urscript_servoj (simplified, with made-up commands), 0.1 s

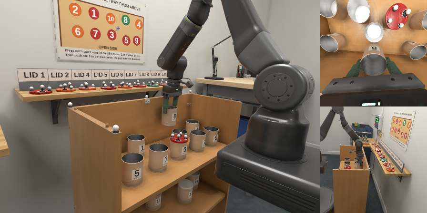R joints 4 41 97 2 36 -13, 525 -89 175, 10 2 -99, -13 99 0, 69. Torso joints 386. Base. Camera -38 589 390, 66 -72 -22, -73 -68 4
servoj([0.0628, 0.7194, 1.6968, 0.0378, 0.6211, -0.2224])
rq_move(94)
set_torso([0.386])
set_base([0.000, 0.000, 0.0000])

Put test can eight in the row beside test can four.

servoj([0.1470, 0.7286, 1.6733, 0.0448, 0.6378, -0.3111])
rq_move(107)
set_base([0.000, 0.000, 0.0001])
